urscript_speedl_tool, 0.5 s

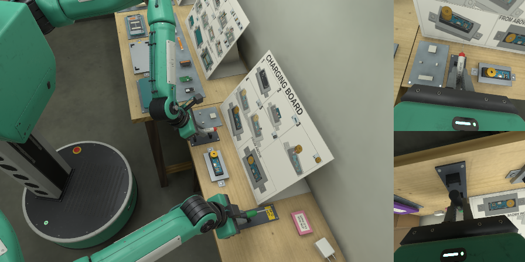R 144 825 227, 63 75 18, -26 -1 97, 15. L 32 820 530, 58 80 13, 23 -1 -97, 13. Base. Camera 876, 1 84 54, 100 -2 0

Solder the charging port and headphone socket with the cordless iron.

speedl(in_tool([0.005, 0.109, -0.108, -0.62, 0.90, -0.17]), a=5) # right
rq_move(255) # right
speedl(in_tool([-0.026, 0.153, -0.123, -0.51, -0.77, -0.77]), a=5) # left
rq_move(255) # left
set_base([0.000, 0.000, 0.000])
